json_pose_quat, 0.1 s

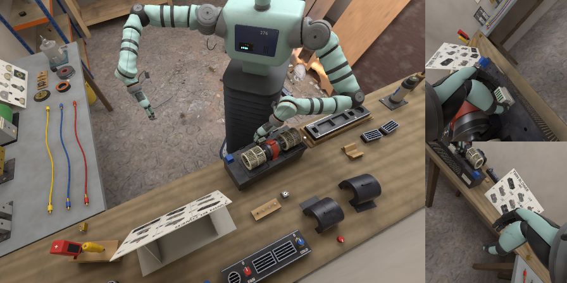R 469 -381 240, 0 0 -100, 64 77 0, 39, tips 13 13 104, 17 65 106, 3 65 106. L 373 134 124, 0 1 -100, -76 65 1, 42, tips 12 -12 104, 17 -66 106, 3 -66 106. Base. Camera 955 185 992, -48 -26 -84, -36 93 -8
{"right": {"position": [0.469, -0.381, 0.240], "rotation": [0.001, 0.340, 0.940, 0.000], "gripper": 0.039, "thumb": [0.013, 0.013, 0.104], "index": [0.017, 0.065, 0.106], "middle": [0.003, 0.065, 0.106]}, "left": {"position": [0.373, 0.134, 0.124], "rotation": [0.001, -0.416, 0.909, 0.005], "gripper": 0.042, "thumb": [0.012, -0.012, 0.104], "index": [0.017, -0.066, 0.106], "middle": [0.003, -0.066, 0.106]}, "base": [0.000, 0.000, 0.000]}

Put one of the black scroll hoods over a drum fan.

{"left": {"gripper": 0.046, "thumb": [0.013, -0.010, 0.105], "index": [0.017, -0.069, 0.106], "middle": [0.003, -0.069, 0.106]}}
